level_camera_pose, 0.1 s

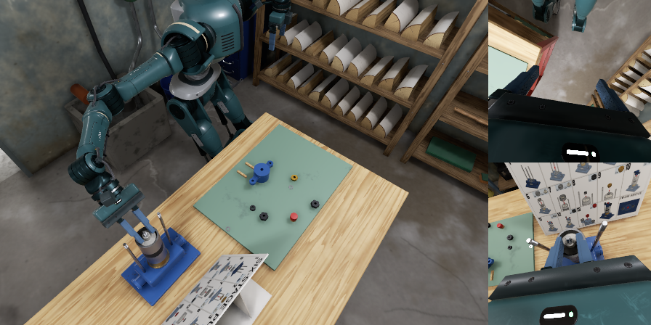R -232 718 319, 58 67 -47, -63 0 -78, 25. L 148 665 1136, 0 100 0, 41 0 91, 110. Base. Camera 937, 2 79 61, 100 -2 0
R442679330558567453437500422025 L537666534500600500541500591110 B500500500

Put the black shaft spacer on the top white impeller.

R441679330558567453437500422031
